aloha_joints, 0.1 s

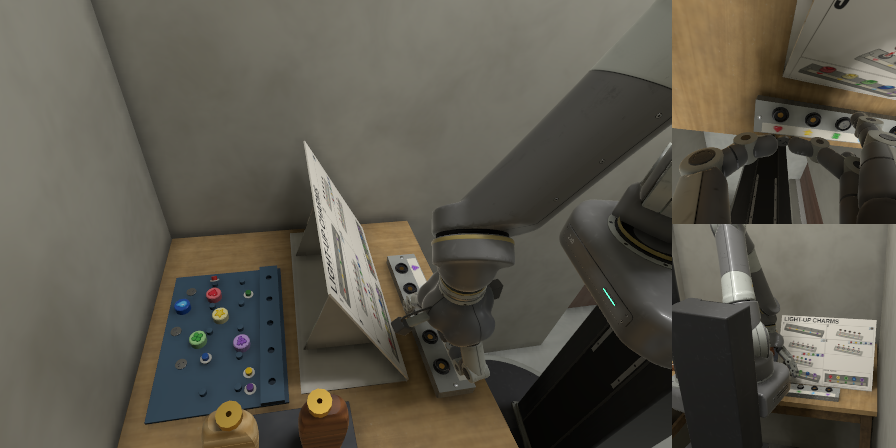R joints -47 27 -28 134 7 39 65, 366 99 906, -17 -12 -98, 35 -94 6, 12, tips 0 -20 158, 30 95 176, 0 15 160, -30 95 176. Torso joints 807. Base. Camera 561 451 1451, 2 -77 -64, -100 -5 4
[-0.816, 0.476, -0.496, 2.346, 0.118, 0.688, 1.126, 0.08, 0.000, -0.020, 0.158, 0.030, 0.095, 0.176, 0.000, 0.015, 0.160, -0.030, 0.095, 0.176, 0.807, 0.000, 0.000, 0.000]

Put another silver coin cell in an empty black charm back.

[-0.781, 0.519, -0.464, 2.339, 0.177, 0.641, 1.115, 0.00, 0.000, -0.016, 0.156, 0.030, 0.095, 0.176, 0.000, 0.010, 0.158, -0.030, 0.095, 0.176, 0.807, 0.000, 0.000, 0.000]
